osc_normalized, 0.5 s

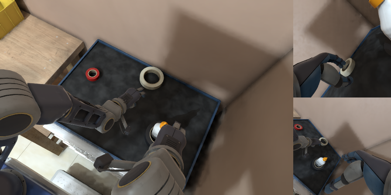R 518 -244 394, 0 0 -100, 100 0 0, 81, tips 13 -10 103, 18 89 104, 3 90 105, -11 90 102. L 725 -88 84, 44 -9 -89, -87 18 -45, 38, tips 12 -14 104, 20 -64 105, 5 -65 105, -8 -34 55. Camera 404 -229 850, 41 14 -90, 48 -88 8

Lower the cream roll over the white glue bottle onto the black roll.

[0.001, 0.001, 0.000, 0.000, 0.000, 0.001, -1.00, 0.000, 0.000, 0.000, 0.000, 0.000, 0.000, 0.000, 0.000, 0.000, 0.000, 0.000, 0.000, 0.605, 0.109, -0.120, 0.010, 0.044, 0.071, 0.06, 0.000, 0.000, 0.000, 0.000, 0.000, 0.000, 0.000, 0.000, 0.000, 0.000, 0.000, 0.000]
